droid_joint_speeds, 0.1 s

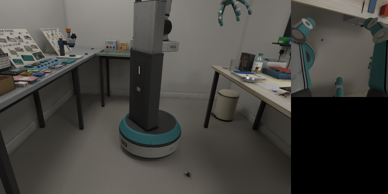R joints 86 1 102 2 53 85, 102 -549 1171, 6 -40 -91, -99 -14 0, 150, tips 0 -83 147, 79 -26 147, 49 67 146, -49 67 147, -78 -25 146. Torso joints 637. Base. Camera -978 -1108 1097, 58 72 -38, 79 -61 5

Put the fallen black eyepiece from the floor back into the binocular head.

[0.00, 0.00, 0.00, 0.00, 0.00, 0.00, 0.05, 0.000, 0.000, 0.000, 0.000, 0.000, 0.000, 0.000, 0.000, 0.000, 0.000, 0.000, 0.000, 0.000, 0.000, 0.000, 0.000, -0.082, -0.048, -0.33]
